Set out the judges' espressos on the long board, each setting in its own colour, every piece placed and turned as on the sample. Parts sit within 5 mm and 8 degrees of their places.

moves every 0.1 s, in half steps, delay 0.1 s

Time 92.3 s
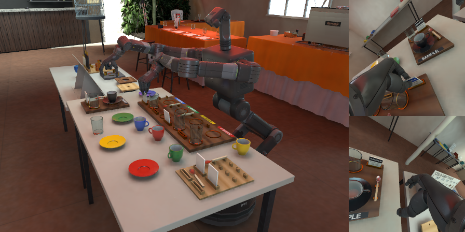C525 R399618673500600500400500502073t515503624i524590625m506590625r490540566l479539559e473589731 L456634635494600498582506557000t515463625i517449626m507456566r490458559l479459554e519582581

L506498496
hold
hold
hold
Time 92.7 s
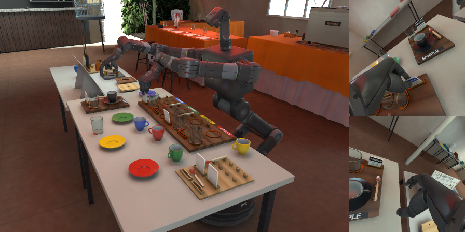C525 R399618673500600500400500502073t515503624i524590625m506590625r490540566l479539559e473589731 L457634635494600498582506557000t515463625i517449626m507456566r490458559l479459554e519582580

Lt501496499i500502499
Lt500499500i500499500
L503496499t500501500
Lt500501500i500498501
L503486499t500501500i499496501
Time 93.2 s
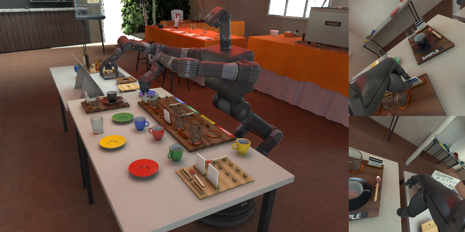C525 R399618673500600500400500502073t515503624i524590625m506590625r490540566l479539559e473589731 L457634635494600498582506557000t515465625i517449625m507456566r490458559l479459554e519582580

L503474497t500502500i499495501
L507460488t500508499i497483501m500500503r500500502l500500502
L513454475t500512499i498480500m500501505r500501505l500500503
L525458445t501508499i499486499m500500506
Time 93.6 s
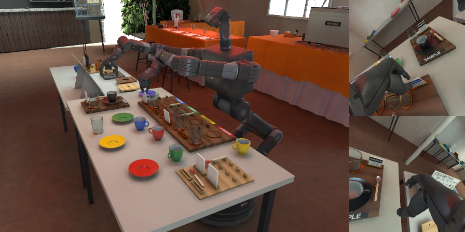C525 R399618673500600500400500502073t515503624i524590625m506590625r490540566l479539559e473589731 L457629634494600498582506557007t515470625i515440627m507456568r490459560l478459555e519580579

L537468420t500502500i500496499m500500505r500501504e528480423
L542478403m500500502r500500502l500500502e538484408
L545482397500502500500m500500502r500500502e545490406
L547486396t500499500e554494405
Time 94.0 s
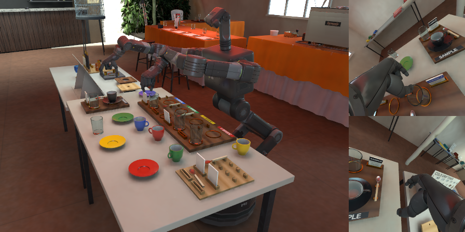C525 R399618673500600500400500502073t515503624i524590625m506590625r490540566l479539559e473589731 L465623616493600498582506557016t515475624i515431626m507457573r490460565l478459558e525575564

L546490398l500501501e559500410
L545492395e566502415
L545494395499500497500e573502418
L545494395l501501501e580504422
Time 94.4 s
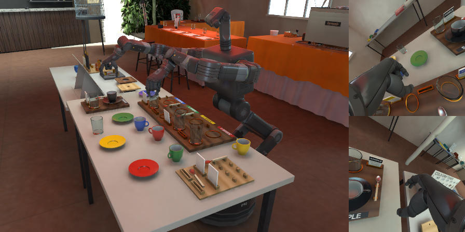C525 R399618673500600500400500502073t515503624i524590625m506590625r490540566l479539559e473589731 L474621594494600498583506556015t515474624i515432626m507457574r490460566l478460559e538575544

L547498396501502498500e583510430
L547496396e589512435
L545496395e593514443
L545496395e597516449
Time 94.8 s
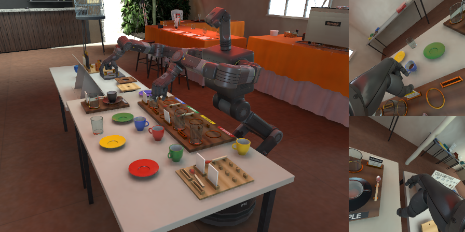C525 R399618673500600500400500502073t515503624i524590625m506590625r490540566l479539559e473589731 L482621575494600498583505555015t515474624i515432626m507457574r490460566l479461560e557577528

L547500396498502499500e597516458
L546500394e599516465
L545498395e598516473
L546498394501500498500e595516481
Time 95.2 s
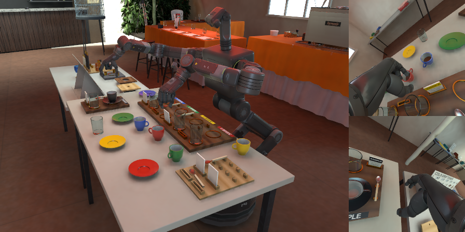C525 R399617673500600500400500502073t515503624i524590625m506590625r490540566l479539559e473589731 L492621553495600498584506554015t515474624i515432626m507457574r490460566l479461560e578580518

L545498395
L546500398
L545498397
L545498397500502500500
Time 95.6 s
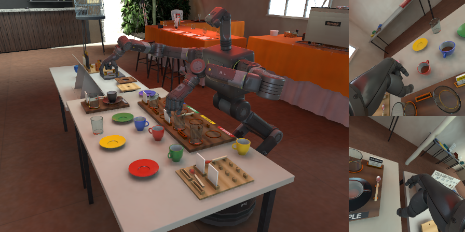C525 R399617673500600500400500502073t515503624i524590625m506590625r490540566l479539559e473589731 L502621528496600498584504554015t515474624i515432626m507457574r490460566l479461560e598584515

L545498395
L545498395
L545498395498500499500
L546500398
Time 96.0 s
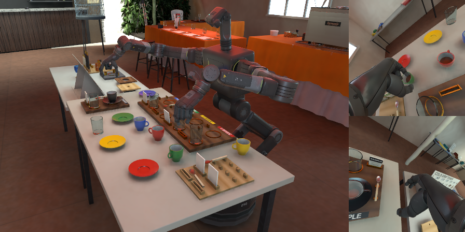C525 R399617673500600500400500502073t515503624i524590625m506590625r490540566l479539559e473589731 L510621508496600499584504553015t515474624i515432626m507457574r490460566l479461560e611587516

L546502398
L545502397500502500500
L545504395
L545504397e504498500
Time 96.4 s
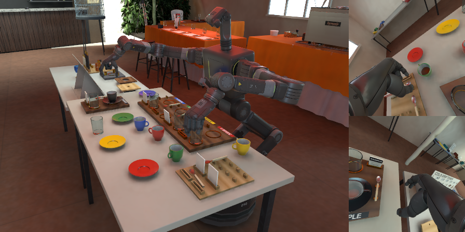C525 R399617672500600500400500502073t515503624i524590625m506590625r490540566l479539559e473589731 L521622483496600499585504553015t515474624i515432626m507457574r490460566l479461560e618588517

L544506399498500499500e496494498
L544508399
L543514401
L539522416
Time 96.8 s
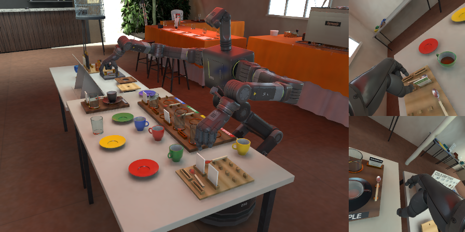C525 R399617672500600500400500502073t515503624i524590625m506590625r490540566l479539559e473589731 L530624461497600499585503552015t515474624i515432626m507457574r490460566l479461560e617588517

L531526435
L518524462
L509520484
L503510499
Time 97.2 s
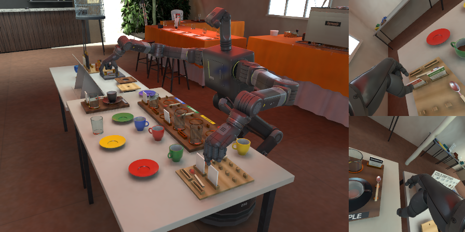C525 R399617672500600500400500502073t515503624i524590625m506590625r490540566l479539559e473589731 L536630449497600499585503552015t515474624i515432626m507457574r490460566l479461560e613589516

hold
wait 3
L499496502
L498496504
L498496506500502500500
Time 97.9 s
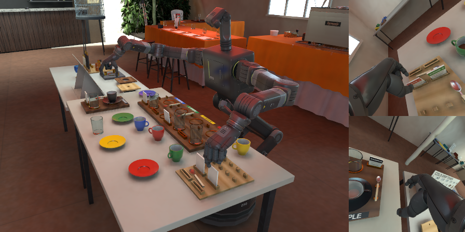C525 R399617672500600500400500502073t515503624i524590625m506590625r490540566l479539559e473589731 L536631448497600498585504553015t515474624i515432626m507457574r490460566l479461560e613590516

hold
hold
hold
L501506503t500495500i500507500
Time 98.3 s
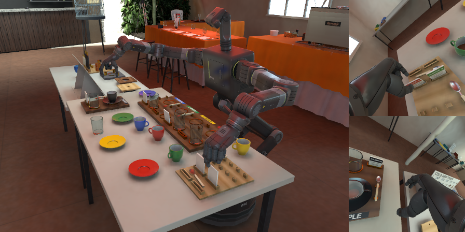C525 R399617672500600500400500502073t515503624i524590625m506590625r490540566l479539559e473589731 L535631449497600498585504552015t515474624i515432626m507457574r490460566l479461560e612590516

L500516504
L501522503t500495500i501507500
L501522503t500496500i501508500
L501518503t500496500i501507500
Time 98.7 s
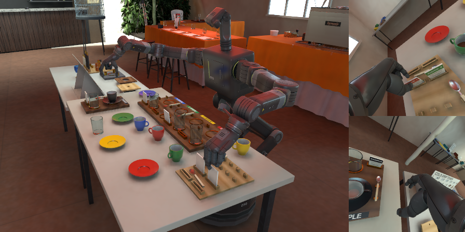C525 R399617672500600500400500502073t515503624i524590625m506590625r490540566l479539559e473589731 L535635449497600498585504552007t515469624i516439626m507456574r490460566l479461560e613590516

L501512503t500496500i501508499
L502506501t500495500i501507499
L502502501t500495500
Lt500495500
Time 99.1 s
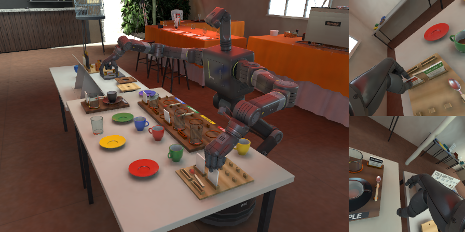C525 R399617672500600500400500502073t515503624i524590625m506590625r490540566l479539559e473589731 L535638449497600498585504552000t515465625i517447626m507456574r490460566l479461560e613591516

Lt500496498i500505498m500500499l500500499
Lt501495498i501507498m500500497r500500497l500500497
hold
Lt500493498i501508497m500500497r500500497l501500497
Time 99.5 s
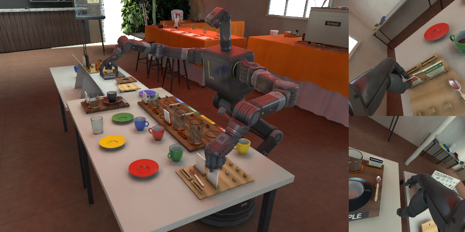C525 R399617672500600500400500502073t515503624i524590625m506590625r490540566l479539559e473589731 L535638449497600498585504552000t515464624i517448626m507456572r490460564l479461558e613591516

Lm500500497r500500497l501499497
hold
Lt501493498i501506498m500500497r500499498
L501494503
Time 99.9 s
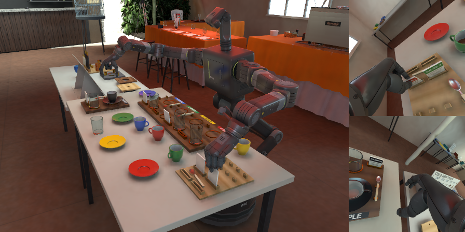C525 R399617672500600500400500502073t515503624i524590625m506590625r490540566l479539559e473589731 L535638449497600498585504552000t515464624i517449625m507456569r490460561l479460555e613591516

L501486503m500500498r500499498l500499499
L501474503
L501454503
L500432504
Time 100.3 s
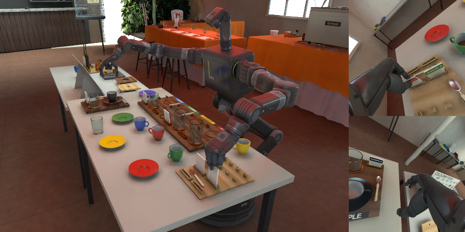C525 R399617672500600500400500502073t515503624i524590625m506590625r490540566l479539559e473589731 L535636449497600498585504552000t515463624i517449626m507456567r490459559l479459554e613591516

L497412514e496474500
L493402527
L488408551
L481422572
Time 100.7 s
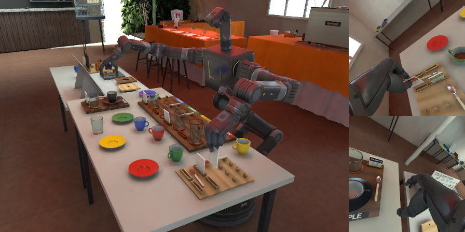C525 R399617672500600500400500502073t515503624i524590625m506590625r490540566l479539559e473589731 L534617453497600498585504552000t515463624i517449626m507456567r490459559l479459554e613586516

L477440588499500502500
L473454597
L471466603499498502500
L470474604
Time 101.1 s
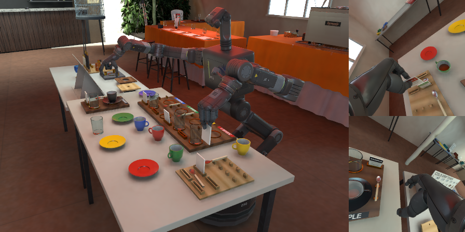C525 R399617672500600500400500502073t515503624i524590625m506590625r490540566l479539559e473589731 L529605471496600497585505552000t515463624i517449626m507456567r490459559l479459554e617585517

L472482605
L472488605e501494498
L469494606499500502500e494492498
L469500606e488492497
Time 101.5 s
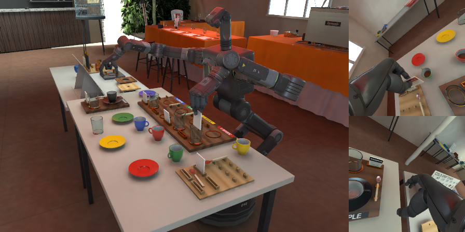C525 R399617672500600500400500502073t515503624i524590625m506590625r490540566l479539559e473589731 L523602491495600497585506553000t515463624i517449626m507456567r490459559l479459554e618585517

L469510606e478494495
L470516604e474492494
L472530599501500503500e474494496
L475544591
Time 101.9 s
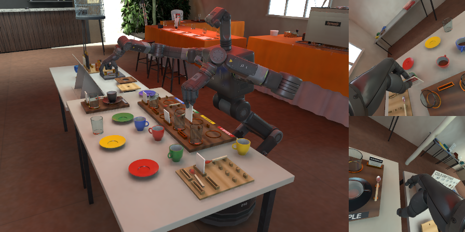C525 R399618673500600500400500502073t515503624i524590625m506590625r490540566l479539559e473589731 L516604513494600496585507553000t515463624i517449626m507456567r490459559l479459554e614583517

L481564579
L484578560
L491580537499500502500
L496570520
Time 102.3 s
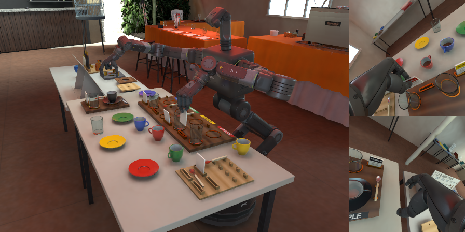C525 R399617673500600500400500502073t515503624i524590625m506590625r490540566l479539559e473589731 L511620531493600496585508553000t515463624i517449626m507456567r490459559l479459554e608584516

L501548509
L501528503
L502512501
hold
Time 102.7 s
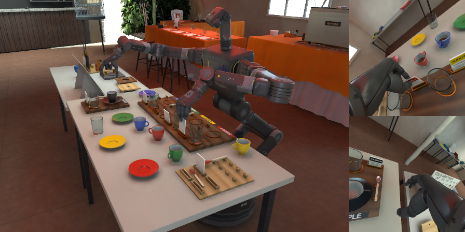C525 R399617673500600500400500502073t515503624i524590625m506590625r490540566l479539559e473589731 L510629532493600496584509553000t515463624i517449626m507456567r490459559l479459554e608587515

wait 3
L503498499
hold
L503498499
hold
hold
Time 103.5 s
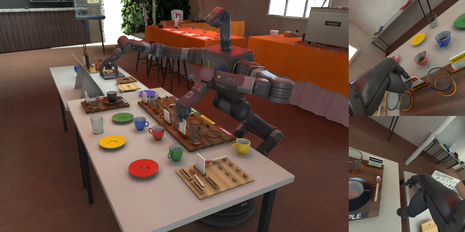C525 R399617673500600500400500502073t515503624i524590625m506590625r490540566l479539559e473589731 L511629532493600496584509553000t515463624i517449626m507456567r490459559l479459554e608588515

hold
L502500501501498498500
L499502502505494493500
L499506502505494493500
L499506502
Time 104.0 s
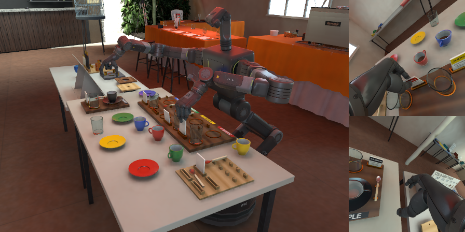C525 R399617673500600500400500502073t515503624i524590625m506590625r490540566l479539559e473589731 L511630532495600497584506555000t515463624i517449626m507456567r490459559l479459554e607587515

L502508501
L502506501
L502508501
L502508501
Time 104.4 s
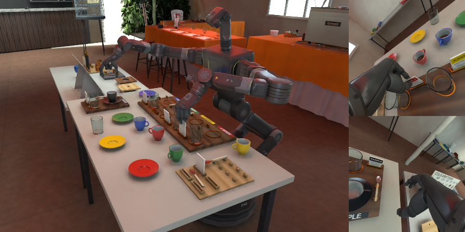C525 R399617673500600500400500502073t515503624i524590625m506590625r490540566l479539559e473589731 L510632532496600498583504556000t515463624i517449626m507456567r490459559l479459554e606588515

L502508501e500494500
L502506501
L502504501
L502504501
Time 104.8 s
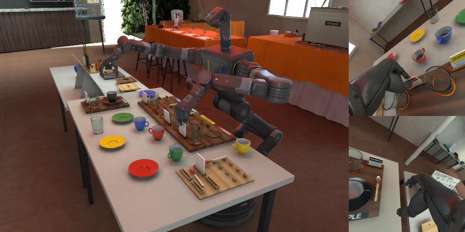C525 R399617673500600500400500502073t515503624i524590625m506590625r490540566l479539559e473589731 L510634532496600498583504556000t515463624i517449626m507456567r490459559l479459554e606587515

L502504501
hold
hold
hold
Lt502493498
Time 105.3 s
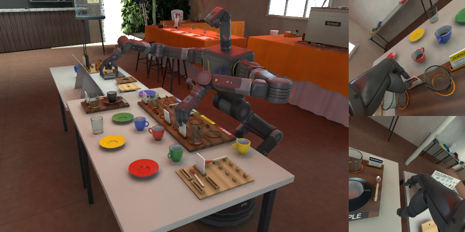C525 R399617673500600500400500502073t515503624i524590625m506590625r490540566l479539559e473589731 L510635532496600498583504556000t515463624i517449626m507456567r490459559l479459554e606588515

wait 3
Lt501496499i501503499
Lt499500500i500501500
Lt500501500i500499500
L502496501t500502500i499499500
L502488501t501502500i500498500
L503474499t501503500i500497500
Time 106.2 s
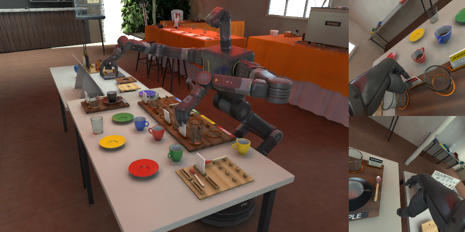C525 R399617673500600500400500502073t515503624i524590625m506590625r490540566l479539559e473589731 L510635532496600498583504556000t515465624i516447626m507456567r490459559l479459554e606588515

L505458493t500508500i499489500m500500503r500500502l500500502
L508448480t500510500i499486500m500500505r500500503l500502503
L514452451t500507500m500500505r500500504
L520466424501502498500t500502500m500501503l501502503
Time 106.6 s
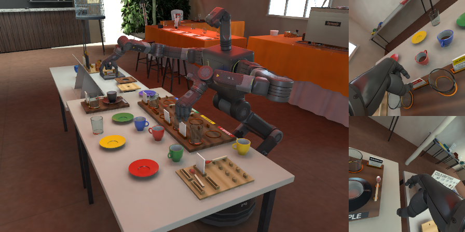C525 R399617673500600500400500502073t515503624i524590625m506590625r490540566l479539559e473589731 L511627530496600498583505556010t515472625i516438626m507456569r490459561l479460555e607586515

L525480402m499500502l500500502
L526490394500502500500m499500502r500500502l500500502
L527498392
L526500394m500500501l500500501
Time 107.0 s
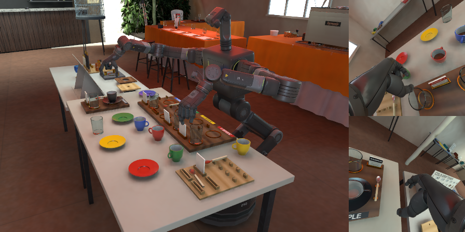C525 R399617673500600500400500502073t515503624i524590625m506590625r490540566l479539559e473589731 L515623514497600498584503555015t515474625i516432626m506457573r490459563l479461558e616587517

L527504392500502500500r500501501
L528508395
L528510395498502499500r500501501
L526514400498502499500e494496498
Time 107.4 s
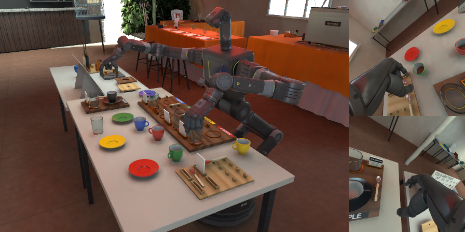C525 R399617673500600500400500502073t515503624i524590625m506590625r490540566l479539559e473589731 L521624488497600499584503554015t515474625i516432626m506457574r490460565l478461559e619589517

L521518413497502501500
L517520433
L512522461
L504518484
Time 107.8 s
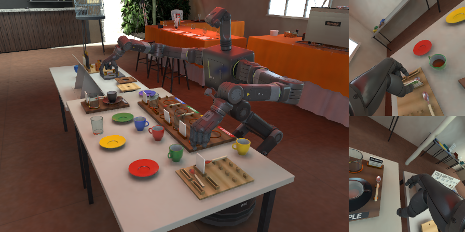C525 R399617672500600500400500502073t515503624i524590625m506590625r490540566l479539559e473589731 L525628469497600499585503552015t515474625i516432626m506457574r490460566l478461559e618589517

L501510498
L502502501500500500500
hold
hold
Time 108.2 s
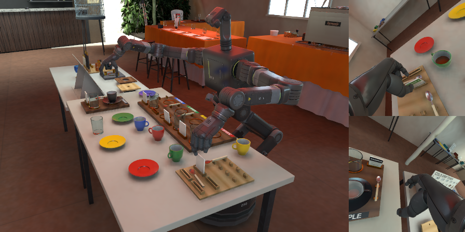C525 R399617672500600500400500502073t515503624i524590625m506590625r490540566l479539559e473589731 L526631467497600498585503552015t515474625i516432626m506457574r490460566l478461559e617589517

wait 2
L501496503
L500496504
hold
L501496503
hold
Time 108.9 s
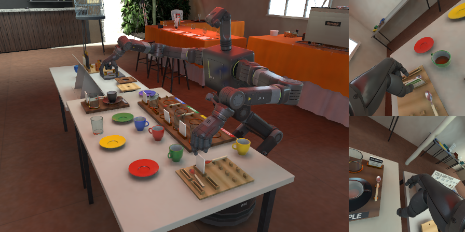C525 R399617672500600500400500502073t515503624i524590625m506590625r490540566l479539559e473589731 L526631467497600498585503552015t515474625i516432626m506457574r490460566l478461559e617589517

hold
L499506502t500495500i500506500
L499518502
L502524501t500495500i500506500
L502522501t500495500i500507500
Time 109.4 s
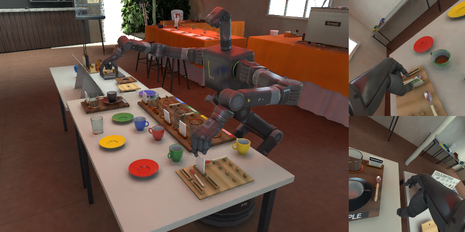C525 R399617672500600500400500502073t515503624i524590625m506590625r490540566l479539559e473589731 L526634467497600498585503552008t515470625i516437626m506457574r490460566l478461559e617589517

L501516503t499495500i500507500
L501512503t500495500i501507500
L502506501t500495500i501507500
Lt500495500i501506499
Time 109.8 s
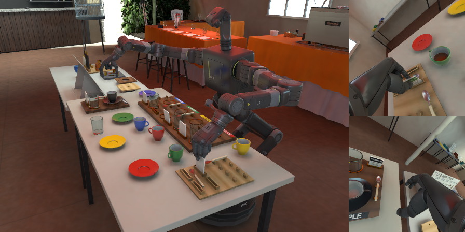C525 R399617672500600500400500502073t515503624i524590625m506590625r490540566l479539559e473589731 L526637467497600498585503552000t515464625i516444626m506457574r490460566l478461559e617590517

Lt500495500
L501498503t500497499i500504499
Lt501492497i501506498m500500498r500499498l501499498
Lm500500497r500500497
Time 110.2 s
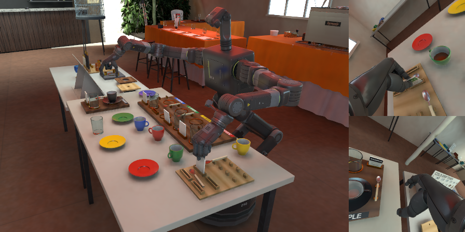C525 R399617672500600500400500502073t515503624i524590625m506590625r490540566l479539559e473589731 L526638467497600498585503552000t515464625i517448626m506457574r490460566l478461559e617590517

Lm500500497l501500497
Lt501494498m500500497r500500497l500500498
hold
Lm500500497r499500497l500499498
hold
L502486501
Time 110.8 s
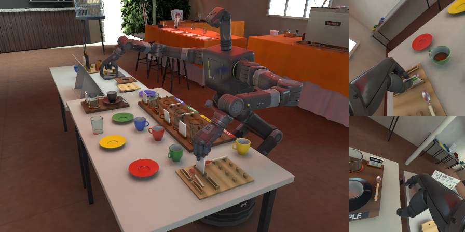C525 R399617672500600500400500502073t515503624i524590625m506590625r490540566l479539559e473589731 L526638467497600498585503552000t515463624i517448626m506457569r490460561l479460555e617590517

L500474504m500499498r500499499l500500499
L496460516
L490452530
L479452556
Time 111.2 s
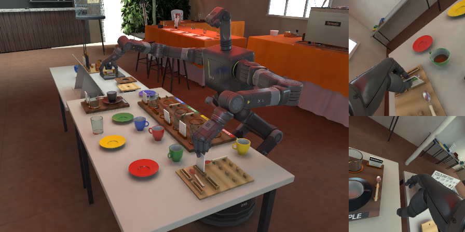C525 R399617672500600500400500502073t515503624i524590625m506590625r490540566l479539559e473589731 L526635468497600498585503553000t515463624i517448626m506456567r490459560l478460554e617590517

L471458581
L465464596
L463470600499500502500e488490497
L463472601e486484497
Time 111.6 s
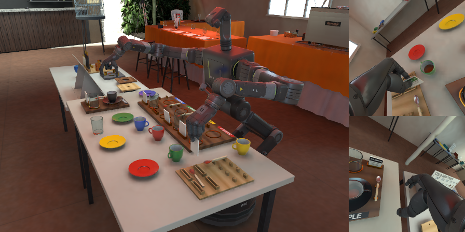C525 R399617672500600500400500502073t515503624i524590625m506590625r490540566l479539559e473589731 L520625483497600498585504553000t515463624i517448626m506456566r490459559l478460554e617589517

L464474602
L464478602500500500500
L462480603
L462480603
